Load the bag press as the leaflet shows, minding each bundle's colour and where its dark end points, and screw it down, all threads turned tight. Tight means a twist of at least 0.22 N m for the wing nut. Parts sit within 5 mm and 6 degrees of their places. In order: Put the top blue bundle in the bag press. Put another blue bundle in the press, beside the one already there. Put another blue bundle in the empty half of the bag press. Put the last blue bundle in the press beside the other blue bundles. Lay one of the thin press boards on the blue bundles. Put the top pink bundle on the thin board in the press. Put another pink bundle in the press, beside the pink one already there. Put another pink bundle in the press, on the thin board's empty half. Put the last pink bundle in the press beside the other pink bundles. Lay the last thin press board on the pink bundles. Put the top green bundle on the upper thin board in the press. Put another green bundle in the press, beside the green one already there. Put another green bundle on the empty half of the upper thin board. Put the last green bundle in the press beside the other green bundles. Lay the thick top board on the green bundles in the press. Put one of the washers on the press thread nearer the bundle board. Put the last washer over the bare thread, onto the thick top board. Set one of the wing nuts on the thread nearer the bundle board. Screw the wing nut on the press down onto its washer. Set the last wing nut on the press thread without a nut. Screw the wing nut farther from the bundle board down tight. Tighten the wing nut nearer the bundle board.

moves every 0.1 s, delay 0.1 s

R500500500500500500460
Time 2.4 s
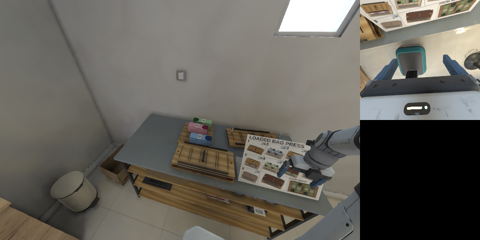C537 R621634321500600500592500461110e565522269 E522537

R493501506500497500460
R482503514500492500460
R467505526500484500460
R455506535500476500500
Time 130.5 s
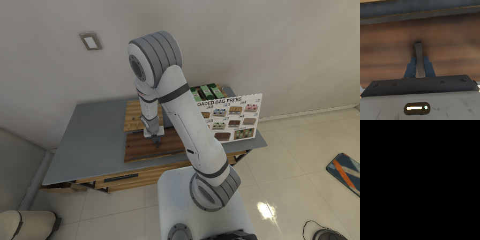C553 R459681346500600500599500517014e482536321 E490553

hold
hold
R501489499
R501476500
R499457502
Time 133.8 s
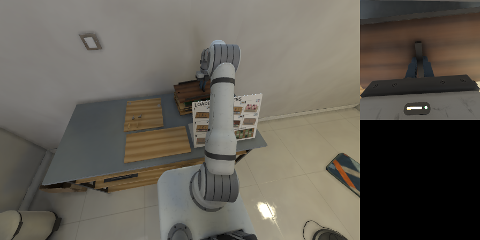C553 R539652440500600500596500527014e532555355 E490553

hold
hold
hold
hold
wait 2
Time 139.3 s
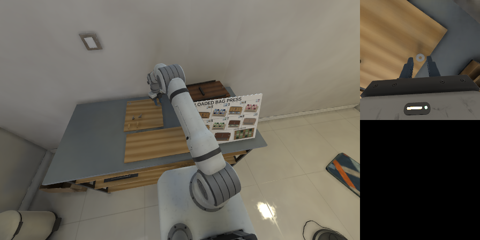C553 R454682429500600500571500570032e486574358 E490553

R501512499
R500509500
R500506500
hold
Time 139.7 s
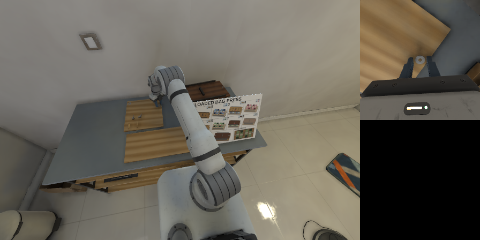C553 R454686429500600500571500570032e486576358 E490553

hold
hold
R500501500500500500488
hold
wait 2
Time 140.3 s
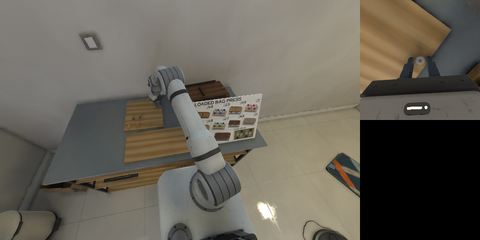C553 R454686429500600500571500570023e486576359 E490553

R500502499
hold
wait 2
R500491499
R500478499
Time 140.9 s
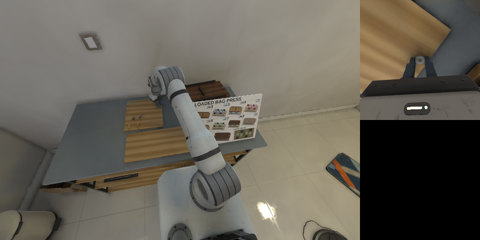C553 R454686429500600500571500570022e486576358 E490553

R501459500
R503448500
R507440500
R513437499500501500500
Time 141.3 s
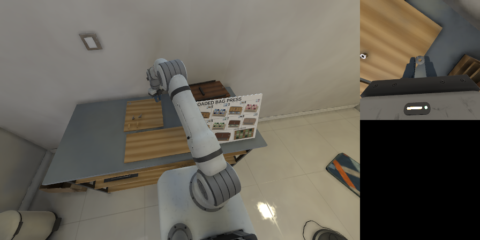C553 R455667429500600500571500570022e489565354 E490553

R524439499500507500500
R535446499499514500500
R549463499499522500500
R559479499499528500500
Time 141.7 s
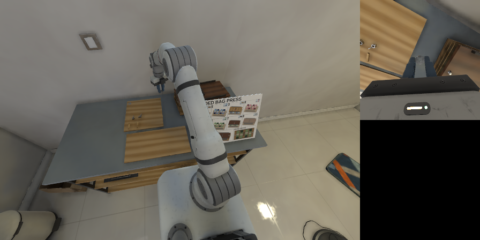C553 R465647429500600500580500561022e495554349 E490553

R564495498500528499500
R561504498500524499500
R546511499500514500500
R530514500
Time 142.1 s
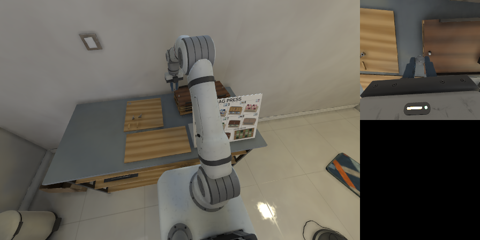C553 R491646428500600500596500528022e509545346 E490553

R514511499
R505505499500500499500
hold
hold
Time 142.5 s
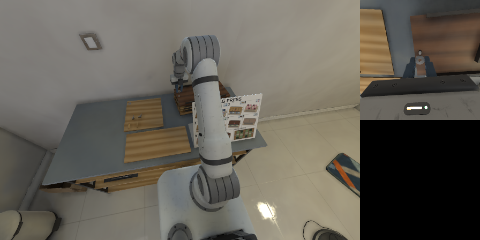C553 R495649427500600500596500527022e511546347 E490553

hold
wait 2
R500500501
hold
hold
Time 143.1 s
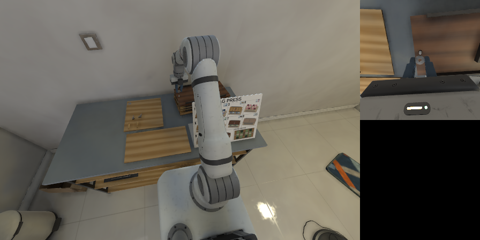C553 R495649428500600500596500527022e511546347 E490553

hold
R500509499
R501518499
R501521499
R500516500
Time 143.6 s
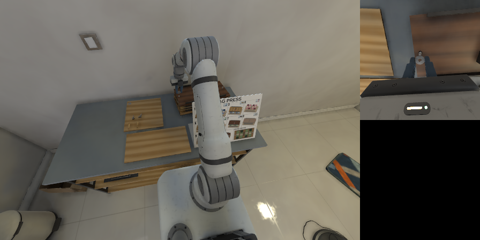C553 R495653427500600500596500527022e511548349 E490553

R500511500
R500507500
R500504501
R500503501
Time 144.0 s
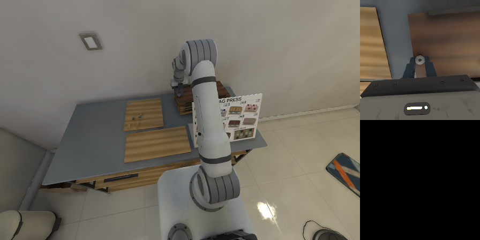C553 R495658428500600500596500527022e510550350 E490553

R499503500
R499502499
R500501498
hold
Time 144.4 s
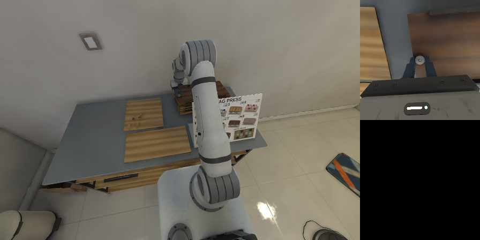C553 R495659428500600500596500527022e510550351 E490553

R501501499
R502502499
R501504499
R500506499
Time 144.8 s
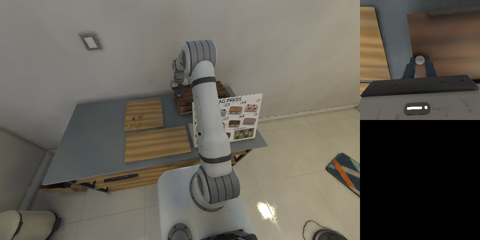C553 R495659428500600501596500527022e510550351 E490553

R500506499
R500504499
hold
hold
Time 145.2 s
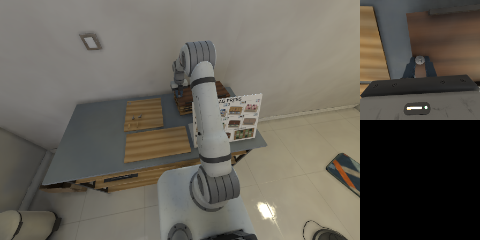C553 R495661428500600500596500527022e510551351 E490553

R500500499499500500508
hold
hold
hold
R500498500
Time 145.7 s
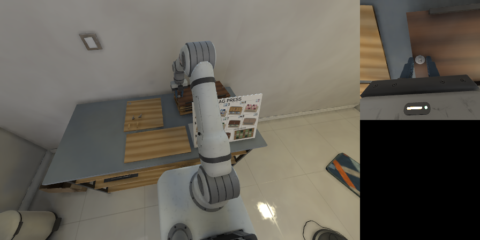C553 R495661427500600500596500527030e510551352 E490553

R500489501
R497478501501500500500
R484469501502500501500
R466469501504499501483
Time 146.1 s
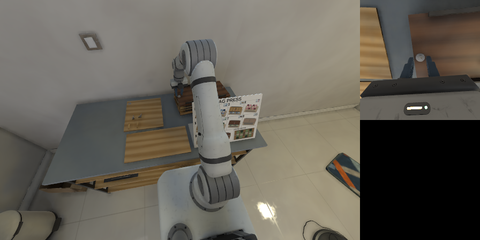C553 R493654428500600501596500527030e509548349 E490553

R448476503505497502500
R437486504506495503500
R432493505506493504500
R431497504506491505500
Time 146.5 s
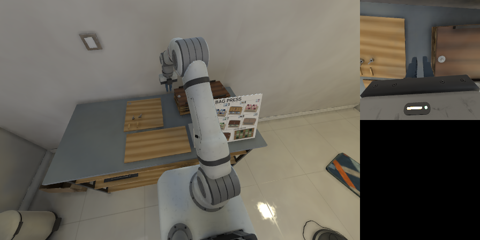C553 R470647430496600508594501533013e500548346 E490553

R431498504506490505500
R431499504506490505500
R431500504506489505500
R431500504506489505500
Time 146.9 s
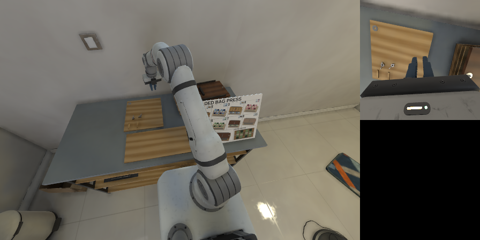C553 R442647431488598515589504546013e488554346 E490553

R432500504507489504500
R432503503507490504500
R433509503507490503500
R435518504507491503500
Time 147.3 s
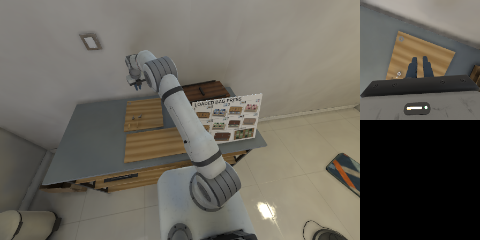C553 R415648433481596521581503559013e476565347 E490553

R442530505507494503500
R450542504507496503500
R464552503
R476557502
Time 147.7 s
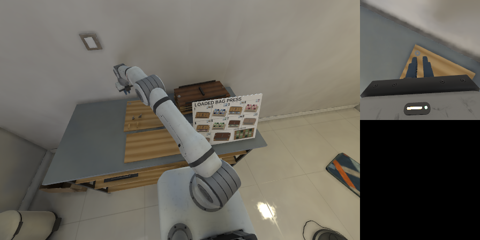C553 R396660434477593527577500564013e467579348 E490553

R488550501
R495537500
R499518500501500501500
hold
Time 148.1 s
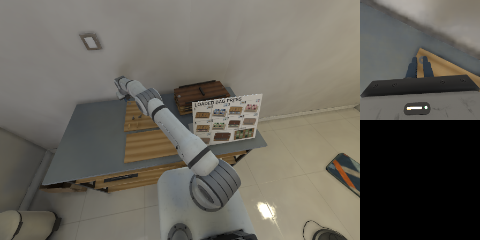C553 R391678435477593528577500564013e462597349 E490553

hold
R500499500
hold
R500503502
R501509506
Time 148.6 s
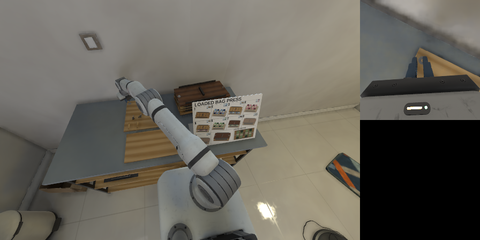C553 R391679435476593528577500564013e462598350 E490553

R501513507
R501514505
R500510501
R500507500
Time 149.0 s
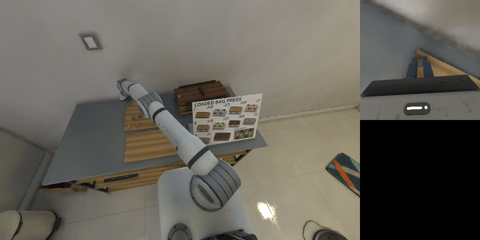C553 R392684437476593528577500564013e462605351 E490553

R500505500
hold
hold
hold
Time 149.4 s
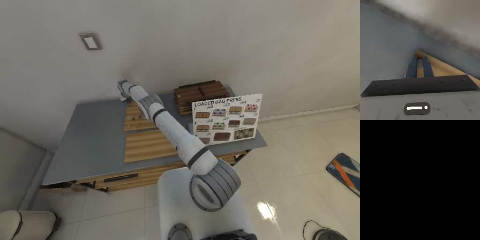C553 R391685437476593528577500564013e462606351 E490553

R503502497
R506502494
R510502488
R514502484
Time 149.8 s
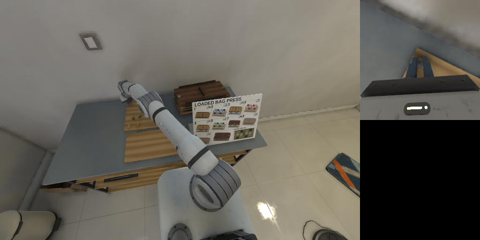C553 R393685435476593529577500564013e462599350 E490553

R517502480
R519501478
R520500477
R519500477
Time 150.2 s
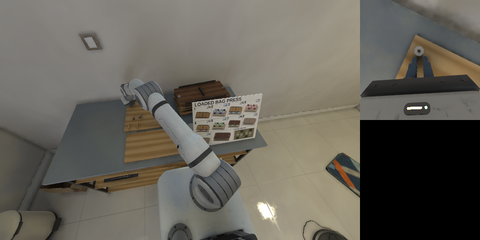C553 R399685428476593529577500564013e464587348 E490553

R516500481
R513500484
R510500489
R506500493
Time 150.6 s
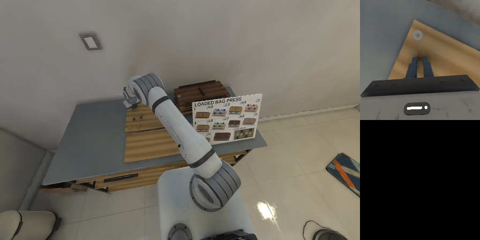C553 R406685420476593529577500564013e466575345 E490553

R503497497
R501495499499501499519
R500494500497505497500
R501495499493510495500
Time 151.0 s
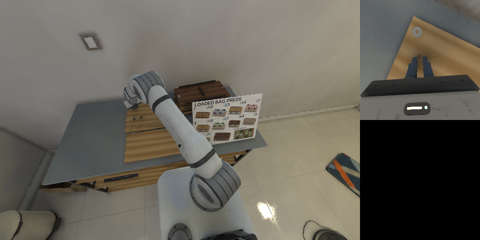C553 R406684419478594528578500562022e467574345 E490553

R501495497490514493500
R502493497487516492500
R502493497486517492500
R502495498485518493500
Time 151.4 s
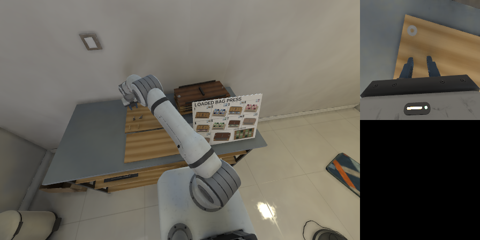C553 R407681418492599515590500545032e464581346 E490553

R502497498487516494500
R501499498489513496500
R501500498493507498500
R501500500497503499500
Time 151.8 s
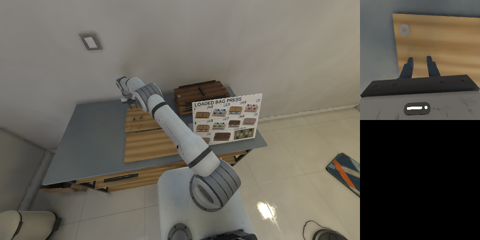C553 R408681418500600501596500528032e463590349 E490553

R500499500
hold
hold
R497499504502497501481
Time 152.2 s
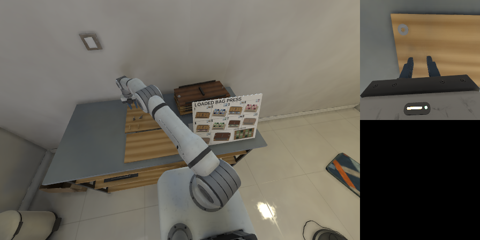C553 R408681418500600500596500527032e463592349 E490553

R493498508505495502500
R488497514509491503500
R484496518511489504500
R481497523513486505500
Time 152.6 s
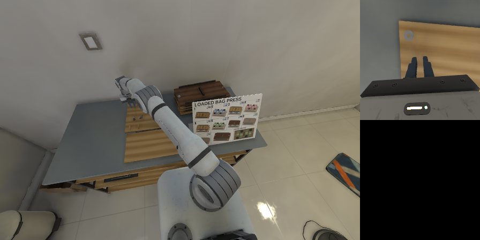C553 R404680423496599510593500537013e462593349 E490553

R479499525514485507500
R479500524513486507500
R481500522512487507500
R484502520510489507500
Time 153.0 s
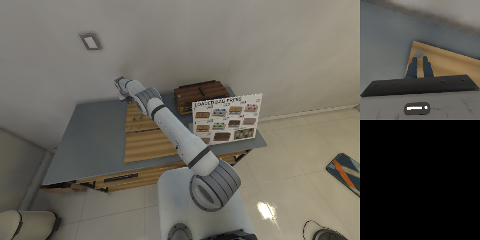C553 R395680432484596525584500555013e462597349 E490553

R487503517509490507500
R490502512506493505500
R494501506504496503500
R497500503
